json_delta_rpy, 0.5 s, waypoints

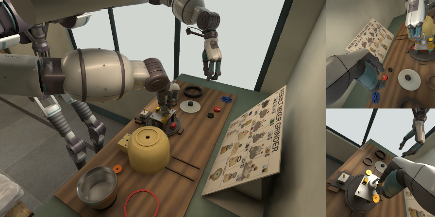R 722 43 132, 0 0 -100, 9 100 0, 3, tips 21 41 153, 24 72 155, 9 56 78. L 808 307 196, -1 1 -100, -72 70 1, 27, tips 21 -34 153, 34 -81 155, 9 -82 154. Base. Camera 1026 -507 629, -40 67 -62, 87 50 -2

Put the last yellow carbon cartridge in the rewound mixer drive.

{"right": {"position": {"x": -0.6, "y": -2.1, "z": -0.8}, "rotation": {"roll": 0.1, "pitch": -0.1, "yaw": -1.3}, "grip": 0.00, "thumb": {"thumb_x": 1.2, "thumb_y": 12.5, "thumb_z": -3.0}, "index": {"index_x": 1.9, "index_y": -12.0, "index_z": -4.1}, "middle": {"middle_x": 0.0, "middle_y": 0.0, "middle_z": -0.1}}, "left": {"position": {"x": -0.1, "y": -0.5, "z": 0.1}, "rotation": {"roll": -0.2, "pitch": -0.1, "yaw": 0.1}, "grip": 0.22, "thumb": {"thumb_x": -0.4, "thumb_y": 0.4, "thumb_z": 0.8}, "index": {"index_x": -0.1, "index_y": -0.4, "index_z": -0.4}, "middle": {"middle_x": 0.0, "middle_y": 0.4, "middle_z": 0.0}}, "base": {"forward": 0.2, "left": -0.5, "turn_left": 0.0}}
